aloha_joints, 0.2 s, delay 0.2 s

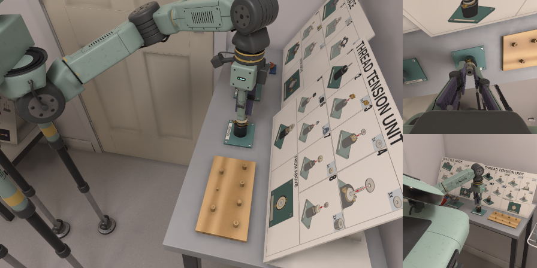R joints -38 105 73 85 75 107 155, 758 -60 85, 0 0 -100, -45 -89 0, 16. Torso joints 593. Camera 642 -589 529, 1 71 -70, 100 -4 -2
[-0.662, 1.836, 1.283, 1.480, 1.317, 1.875, 2.712, 0.13, 0.593]

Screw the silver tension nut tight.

[-0.664, 1.829, 1.273, 1.484, 1.326, 1.877, 2.809, 0.09, 0.593]
